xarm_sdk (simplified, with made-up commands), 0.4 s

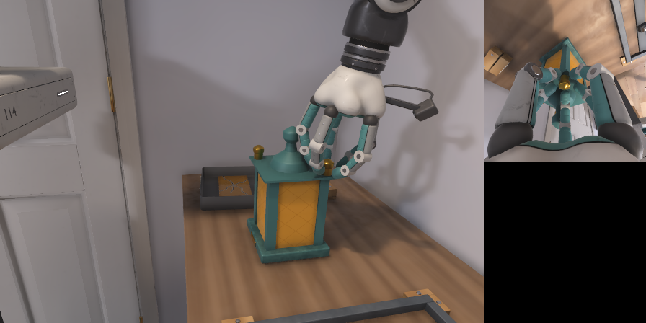R 595 -35 175, -14 15 -98, -99 0 15, 32, tips 0 -25 146, 24 -7 146, 14 19 147, -14 19 147, -24 -8 147. Base. Camera 369 -463 342, 19 92 -34, 98 -19 1
arm.set_servo_cartesian([595.2, -35.3, 175.0, 171.4, 8.3, -91.5])
arm.set_gripper_position(174)
arm.move_thumb(0.0, -25.0, 146.4)
arm.move_index(23.6, -7.4, 145.8)
arm.move_middle(13.8, 19.0, 146.7)
arm.move_ring(-14.2, 19.3, 146.6)
arm.move_little(-23.8, -7.5, 146.8)
base.move(0.0, 0.0, 0.0)

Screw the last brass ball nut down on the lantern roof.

arm.set_servo_cartesian([598.0, -37.4, 189.8, 171.5, 8.3, -91.5])
arm.set_gripper_position(176)
arm.move_thumb(0.0, -24.4, 146.2)
arm.move_index(22.6, -7.4, 146.2)
arm.move_middle(14.0, 19.4, 146.8)
arm.move_ring(-14.6, 19.8, 146.6)
arm.move_little(-23.1, -7.6, 146.6)
base.move(0.1, 0.0, 0.0)
